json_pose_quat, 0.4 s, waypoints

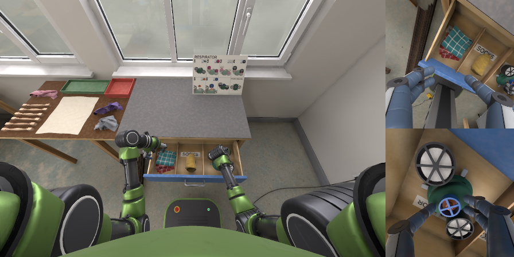R 436 -197 669, 0 0 -100, -60 80 0, 52, tips 0 -35 145, 12 34 147, -12 34 147. L 397 202 882, 1 0 -100, 40 -92 0, 56, tips 0 37 145, 12 -36 147, -12 -36 146. Base. Head 0 57. Camera 102 0 1601, 54 0 -84, 0 -100 0
{"right": {"position": [0.436, -0.197, 0.669], "rotation": [0.001, 0.316, -0.949, 0.000], "gripper": 0.052, "thumb": [0.000, -0.035, 0.145], "index": [0.012, 0.034, 0.147], "middle": [-0.012, 0.034, 0.147]}, "left": {"position": [0.397, 0.202, 0.882], "rotation": [0.000, 0.979, 0.203, 0.003], "gripper": 0.056, "thumb": [0.000, 0.037, 0.145], "index": [0.012, -0.036, 0.147], "middle": [-0.012, -0.036, 0.146]}, "base": [0.000, 0.000, 0.000], "head": [0.002, 0.999]}

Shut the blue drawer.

{"right": {"position": [0.430, -0.190, 0.777], "middle": [-0.012, 0.034, 0.146]}, "left": {"gripper": 0.057, "thumb": [0.000, 0.038, 0.145], "middle": [-0.012, -0.036, 0.147]}}
